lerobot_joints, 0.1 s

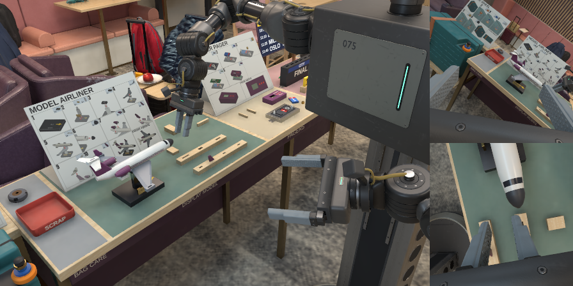R joints 78 103 -101 126 -52 -14 -84, 308 -542 154, 31 5 -95, 18 -98 1, 29. L joints 36 42 -42 143 -35 -32 -86, 440 54 346, 51 -84 -19, -78 -55 30, 110. Torso joints 875. Base. Camera 859 451 787, -49 -70 -52, -81 58 -3
{"right_j1.pos": 78.2, "right_j2.pos": 103.1, "right_j3.pos": -100.5, "right_j4.pos": 126.1, "right_j5.pos": -51.9, "right_j6.pos": -13.8, "right_j7.pos": -83.6, "right_grip.pos": 26, "left_j1.pos": 36.1, "left_j2.pos": 42.4, "left_j3.pos": -42.1, "left_j4.pos": 142.8, "left_j5.pos": -34.8, "left_j6.pos": -32.5, "left_j7.pos": -86.5, "left_grip.pos": 100, "t1.pos": 875.3, "forward.pos": 0.0, "left.pos": 0.0, "turn_left.pos": 0.0}

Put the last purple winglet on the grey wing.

{"right_j1.pos": 77.1, "right_j2.pos": 107.7, "right_j3.pos": -108.1, "right_j4.pos": 131.8, "right_j5.pos": -45.0, "right_j6.pos": -19.0, "right_j7.pos": -86.2, "right_grip.pos": 26, "left_j1.pos": 35.7, "left_j2.pos": 42.3, "left_j3.pos": -42.0, "left_j4.pos": 142.5, "left_j5.pos": -34.6, "left_j6.pos": -32.3, "left_j7.pos": -87.0, "left_grip.pos": 100, "t1.pos": 876.7, "forward.pos": 0.0, "left.pos": 0.0, "turn_left.pos": 0.0}
